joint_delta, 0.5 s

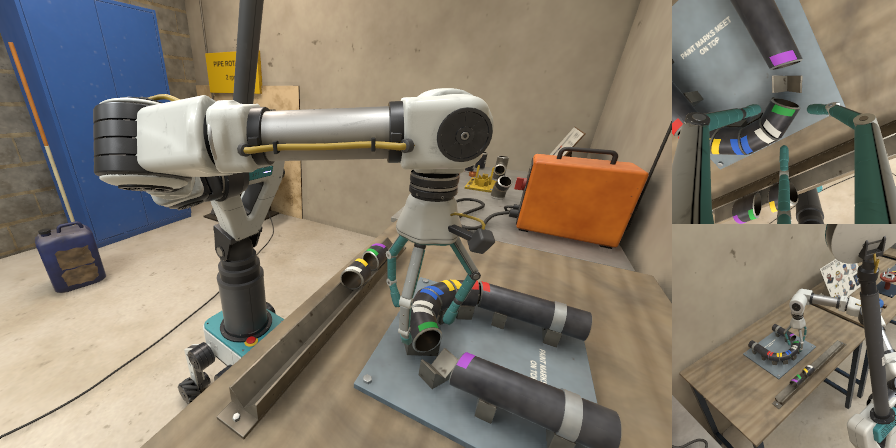R joints 133 33 -111 67 -67 92 -5, 712 -170 73, 2 3 -100, -81 -58 -3, 80, tips 0 -47 199, 40 23 199, -40 24 200. Torso joints 147. Camera 830 -554 392, -54 74 -39, 80 60 2

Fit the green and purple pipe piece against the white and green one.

R521483562565508552228501t500499501i500500500m500500500
